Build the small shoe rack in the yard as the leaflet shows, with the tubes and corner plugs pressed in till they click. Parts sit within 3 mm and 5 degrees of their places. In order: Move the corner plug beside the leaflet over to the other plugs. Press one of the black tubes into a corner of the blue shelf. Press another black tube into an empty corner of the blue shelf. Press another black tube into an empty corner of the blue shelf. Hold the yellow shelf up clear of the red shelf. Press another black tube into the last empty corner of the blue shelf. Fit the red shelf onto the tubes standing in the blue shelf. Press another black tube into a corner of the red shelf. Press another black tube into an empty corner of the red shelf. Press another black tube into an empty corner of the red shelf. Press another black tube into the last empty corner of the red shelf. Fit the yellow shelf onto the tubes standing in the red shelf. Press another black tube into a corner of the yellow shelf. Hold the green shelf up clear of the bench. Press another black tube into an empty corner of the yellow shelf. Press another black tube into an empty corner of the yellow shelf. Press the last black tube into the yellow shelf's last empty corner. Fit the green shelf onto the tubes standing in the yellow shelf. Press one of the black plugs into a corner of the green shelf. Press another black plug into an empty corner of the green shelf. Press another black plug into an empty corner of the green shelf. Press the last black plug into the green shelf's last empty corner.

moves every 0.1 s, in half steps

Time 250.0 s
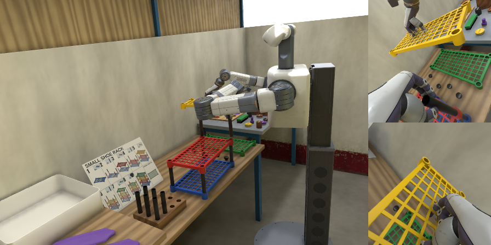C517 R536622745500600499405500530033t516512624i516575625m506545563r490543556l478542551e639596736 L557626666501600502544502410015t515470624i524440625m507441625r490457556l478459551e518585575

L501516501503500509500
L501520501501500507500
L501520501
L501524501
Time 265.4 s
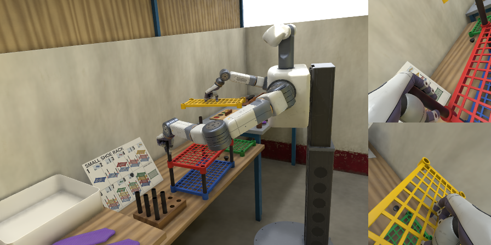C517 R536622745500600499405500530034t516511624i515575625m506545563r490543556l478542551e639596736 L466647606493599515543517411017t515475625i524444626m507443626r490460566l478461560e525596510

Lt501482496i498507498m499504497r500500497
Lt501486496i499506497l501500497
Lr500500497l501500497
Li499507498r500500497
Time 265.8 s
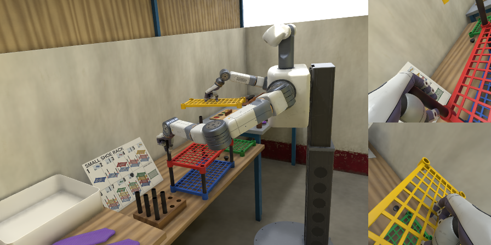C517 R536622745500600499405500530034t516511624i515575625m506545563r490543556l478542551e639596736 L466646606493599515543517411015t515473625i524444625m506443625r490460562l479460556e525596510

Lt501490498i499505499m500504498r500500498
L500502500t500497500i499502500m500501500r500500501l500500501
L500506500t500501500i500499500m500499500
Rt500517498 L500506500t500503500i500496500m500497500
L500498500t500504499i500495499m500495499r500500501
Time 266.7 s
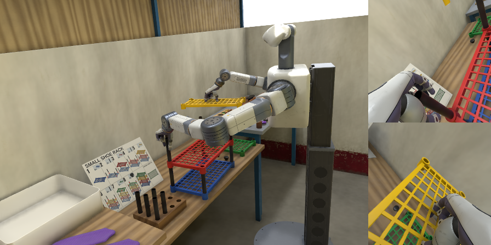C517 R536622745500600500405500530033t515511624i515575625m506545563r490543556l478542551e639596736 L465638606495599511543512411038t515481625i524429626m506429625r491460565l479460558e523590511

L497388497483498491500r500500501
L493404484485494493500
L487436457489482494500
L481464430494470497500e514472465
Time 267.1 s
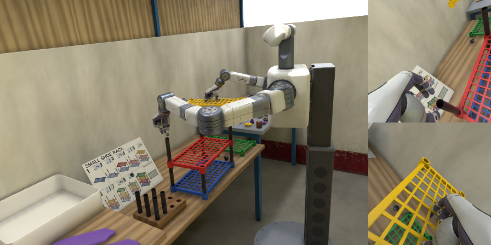C517 R537622746500600499405500530033t515511624i515575625m506545563r490543556l478542551e639596736 L464619603500600501548501412035t515478624i523429625m506428625r491460565l479460559e520581513

L474484409499460499500e525480445
L471494400500458500500e533484439
L473506402500456500500
L474518409500456500500
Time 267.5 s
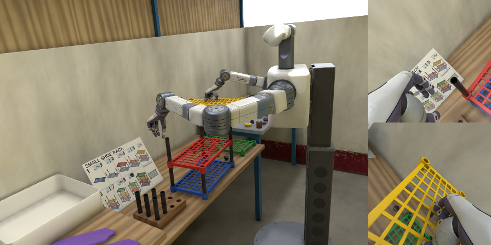C517 R536622745500600499405500530033t515511624i515575625m506545563r490543556l478542551e639596736 L459618585500600500570500428035t515478624i523429625m506428625r491460565l479460559e526578502

L475536416500456500500
L478550422500456500500
L479566429500456500500
L480578433500456500500
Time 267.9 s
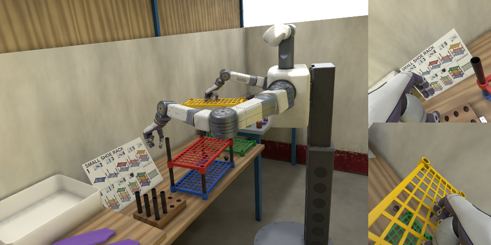C517 R537622745500600499405500530033t515511624i515575625m506545563r490543556l478542551e639596736 L455626569500600501588500452035t515478624i523429625m506428625r491460565l479460559e531580495

L480584436500456500500
L482586434500456500500
L482586437499456501500
L483588439499456501500e504520499
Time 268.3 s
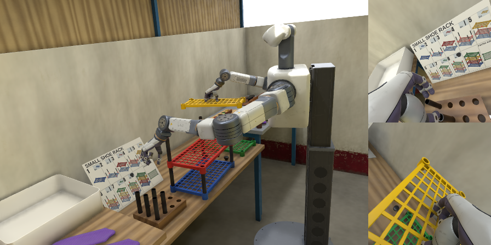C517 R536622745500600499405500530033t515511624i515575625m506545563r490543556l478542551e639596736 L451643557500600501598500480035t515478624i523429625m506428625r491460565l479460559e534585493

L486590450500456500500
L488590459500456500500
L494590476500460500500
L496582487499466501500
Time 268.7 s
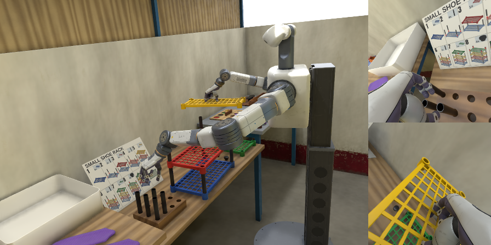C517 R536622745500600500405500530033t515511624i515575625m506545563r490543556l478542551e639597736 L449660549500600501600500508035t515478624i523429625m506428625r491460565l479460559e533591495

L499568496500478500500
L500556497
L499546499
L501542501
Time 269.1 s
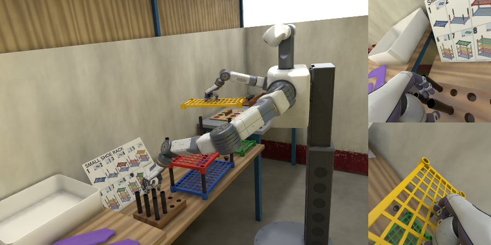C517 R536622745500600499405500530033t515511624i515575625m506545563r490543556l478542551e639597736 L449672548500600501598500518035t515478624i523429625m506428625r491460565l479460559e532597499

L500524500
hold
L500500500
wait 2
L500502500t500495500i500505500m500505500
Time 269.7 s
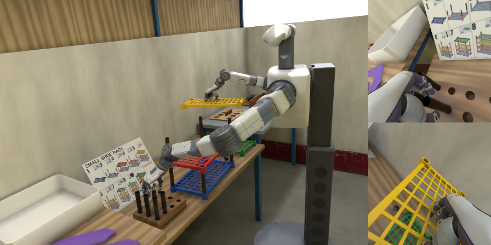C517 R537622745500600499405500530033t515511624i515575625m506545563r490543556l478542551e639597736 L449675548500600501598500518035t515478624i523429625m506428625r491460565l479460559e532598500

L501506499
Li500505500m500505500
Lt500496500i500505500m500505500
Lt500496500i500505500m500505500
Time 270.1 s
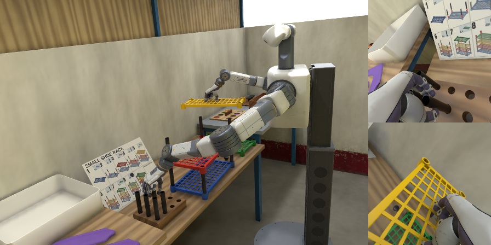C517 R536622745500600499405500530033t515511624i515575625m506545563r490543556l478542551e639597736 L449676548500600501598500518023t515473624i523435625m506434625r491460565l479460559e532599500

Lt500496500i500505500m500505500
Lt500496500i500505500m500505500
L499496499t500501500i500501500m500505500
L499476499t500495499i500502499m500502499
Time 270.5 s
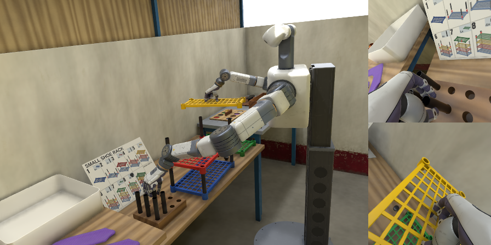C517 R536622745500600499405500530033t515511624i515575625m506545563r490543556l478542551e639597736 L449676548500600501598500518017t515471625i524439626m506439626r491460565l479460559e532598500

L500450500t501486496i499505498m500504497r499500498l500500499e502476487
L504422502t502479493i499509497m500506496r500500497l500500497e503462480
L513410505500504500500t502485495i499507498m500506497e506458475
L522414512500518500500t502485495i499508497m500507497r500500497
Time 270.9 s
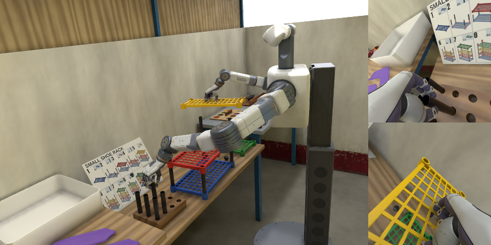C517 R536622745500600499405500530033t515511624i515575625m506545563r490543556l478542551e639596736 L449666548500600501598500518014t515468624i524439625m506439625r490460563l479460557e533592496

L534426518499532499500i498509497m499508497r500500497l501499498
L542434521499540499500t502484495l501499498
L548436524500542500500i498509497m499509497r500500497l501499498
L550438527500544500500t502482494i498510496m500509496l500500498
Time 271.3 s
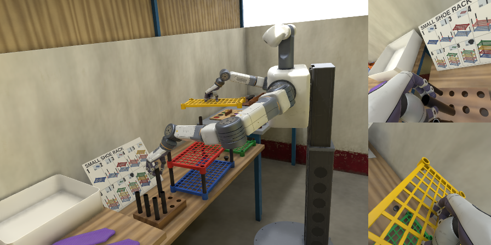C517 R536622745500600499405500530033t515511624i515575625m506545563r490543556l478542551e639597736 L457650552500600500600500494014t515468624i524440625m506439625r490460560l479459554e537587490

L552436528500544500500i498510497r500499497l500500498
L552438528501542499500t502480493i498511496m500510496l500500498
L552440528501542499500l500499498
L552448528501542499500
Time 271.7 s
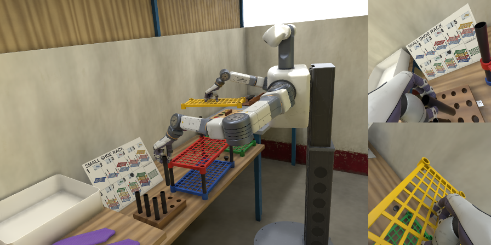C517 R536622745500600499405500530033t515511624i515575625m506545563r490543556l478542551e639597736 L467638558500600500594500466014t515468624i524440625m506439625r491459557l479459552e542582484

L554452528500544500500r499499499
L556458530500542500500
L559462530500542500500
L559466533501542499500r500498499
